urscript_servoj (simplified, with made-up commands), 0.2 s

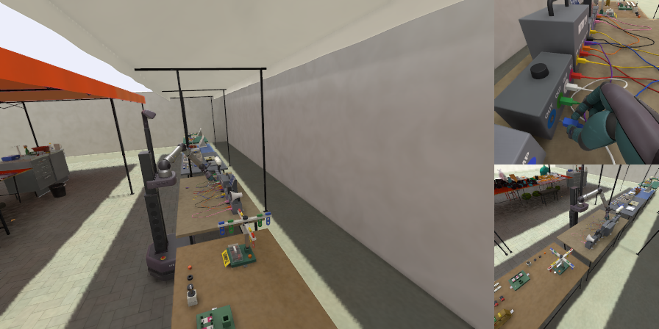R joints -55 69 -20 78 141 -54 2, 575 231 54, 60 -5 -80, -9 -100 0, 1, tips 15 36 123, 16 58 125, 7 45 62, -10 43 56, -22 42 51. Torso joints 746. Base. Camera 266 -2136 882, 28 92 -27, 95 -31 -5
servoj([-0.9590, 1.2068, -0.3413, 1.3528, 2.4622, -0.9422, 0.0422])
rq_move(252)
set_thumb([0.015, 0.036, 0.123])
set_index([0.016, 0.058, 0.125])
set_middle([0.007, 0.045, 0.062])
set_ring([-0.010, 0.043, 0.056])
set_little([-0.022, 0.042, 0.051])
set_torso([0.746])
set_base([0.000, 0.000, 0.0000])

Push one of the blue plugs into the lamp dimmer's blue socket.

servoj([-0.9402, 1.2165, -0.3354, 1.3179, 2.4716, -0.9664, 0.0268])
rq_move(255)
set_thumb([0.016, 0.045, 0.120])
set_index([0.017, 0.049, 0.121])
set_ring([-0.010, 0.044, 0.056])
set_little([-0.021, 0.041, 0.052])
